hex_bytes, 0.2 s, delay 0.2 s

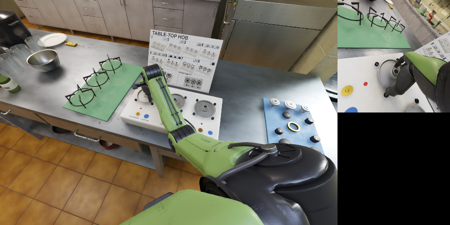R -113 583 526, 5 99 -10, -42 11 90, 43, tips 15 11 124, 17 94 125, 6 43 74, -10 40 66. Base. Head -26 54. Camera 672, 0 81 58, 100 0 0

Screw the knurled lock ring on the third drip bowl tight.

8D272A81C7F07F2733A6D8008008008037B87FC8008008008008008008018007FB800800
